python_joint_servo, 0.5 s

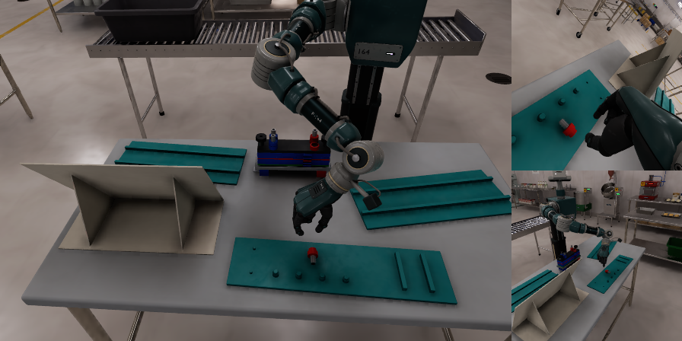R joints 86 14 -107 70 61 -93 124, 643 -73 93, -1 -1 -100, 45 -89 0, 16, tips 14 26 124, 15 69 126, 6 44 74, -10 40 66, -22 39 59. Torso joints 774. Base. Camera 1182 -19 751, -71 -24 -66, -29 96 -4
arm.servo_j([1.503, 0.237, -1.860, 1.217, 1.062, -1.619, 2.157])
arm.gripper.move(0.016)
arm.move_thumb(0.014, 0.026, 0.124)
arm.move_index(0.015, 0.069, 0.126)
arm.move_middle(0.006, 0.044, 0.074)
arm.move_ring(-0.010, 0.040, 0.066)
arm.move_little(-0.022, 0.039, 0.059)
torso.move(0.774)
base.move(0.000, 0.000, 0.000)

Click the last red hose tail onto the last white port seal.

arm.servo_j([1.398, 0.013, -1.828, 0.752, 1.090, -1.624, 2.173])
arm.gripper.move(0.015)
arm.move_thumb(0.015, 0.026, 0.124)
arm.move_little(-0.021, 0.039, 0.060)
torso.move(0.784)
